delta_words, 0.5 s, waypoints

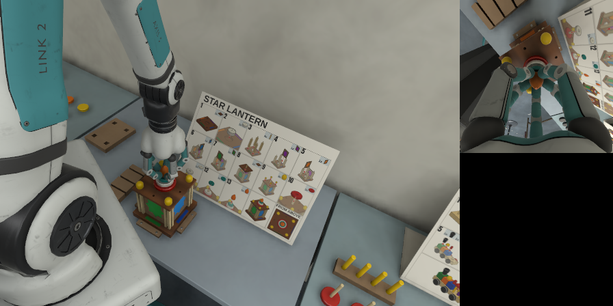R -92 573 494, 0 100 0, 93 0 -38, 20, tips 0 -19 145, 17 -6 145, 11 14 145, -11 14 145, -17 -5 145. Base. Camera 755, 9 70 71, 99 -13 0

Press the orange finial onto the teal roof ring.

R down 5 close 17t500518489i474508481m484479482r516479482l526508481 B500500500
